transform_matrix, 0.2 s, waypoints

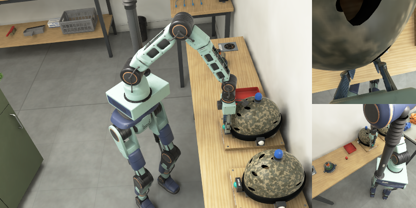R 424 238 81, -1 0 -100, 71 -70 0, 54. Base. Camera 1051 -683 1290, -58 45 -68, 69 71 -12
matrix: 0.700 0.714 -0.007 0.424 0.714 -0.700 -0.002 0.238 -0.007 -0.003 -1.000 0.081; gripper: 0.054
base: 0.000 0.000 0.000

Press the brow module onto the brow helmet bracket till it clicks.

matrix: 0.699 0.715 -0.008 0.424 0.715 -0.699 -0.007 0.238 -0.010 -0.001 -1.000 0.077; gripper: 0.045
